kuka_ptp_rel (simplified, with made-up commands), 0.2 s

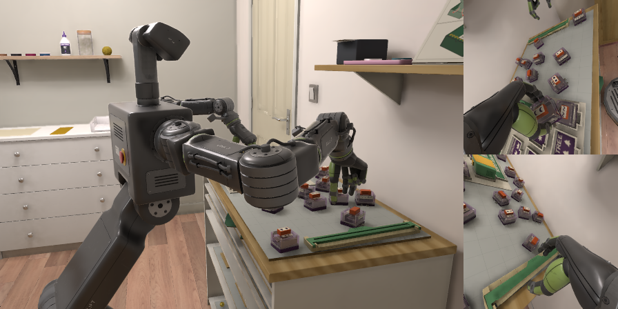R joints 105 89 -96 119 87 -61 12, 421 -357 1001, 0 0 -100, 94 35 0, 66, tips 15 6 125, 24 87 125, 6 88 125, -10 40 66, -21 39 59. L joints 89 59 -83 120 92 -60 -3, 416 145 980, 2 5 -100, -45 89 4, 47, tips 15 -16 124, 24 -78 125, 6 -78 125, -10 -43 56, -22 -42 51. Torso joints 394. Base. Camera -257 -1013 1339, 46 85 -24, 88 -48 -1

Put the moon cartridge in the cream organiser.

R: GRIP(66.4)
L: PTP_REL {A1 -0.60, A2 4.99, A3 0.67, A4 -1.98, A5 -0.94, A6 -0.62, A7 -0.09}
L: GRIP(31.9)
